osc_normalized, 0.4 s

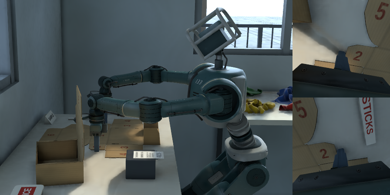R 569 -273 12, 1 0 -100, 2 -100 0, 0. L 563 160 12, 1 1 -100, 1 -100 -1, 0. Base. Camera 336 2011 668, 1 -97 -22, -100 -1 1

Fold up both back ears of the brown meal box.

[-0.001, 0.027, -0.007, 0.000, 0.000, 0.000, 1.00, 0.000, -0.026, -0.001, 0.000, 0.000, 0.000, 1.00, 0.000, 0.000, 0.000]
